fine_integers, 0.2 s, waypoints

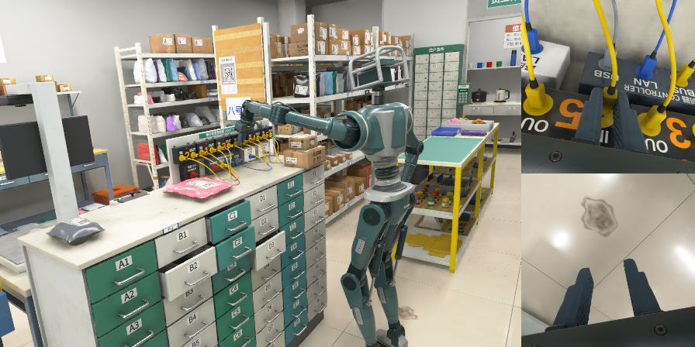R 93 -379 584, -1 -1 -100, 44 90 -1, 34. L 631 353 1190, 39 6 -92, -14 99 0, 13. Base. Camera -894 1686 1515, 70 -67 -24, -70 -71 -6
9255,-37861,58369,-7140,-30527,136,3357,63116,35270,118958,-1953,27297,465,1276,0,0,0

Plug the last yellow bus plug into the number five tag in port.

9256,-37863,58360,-7140,-30524,134,3357,64127,35376,118968,-1956,27277,487,0,10,-1,-2
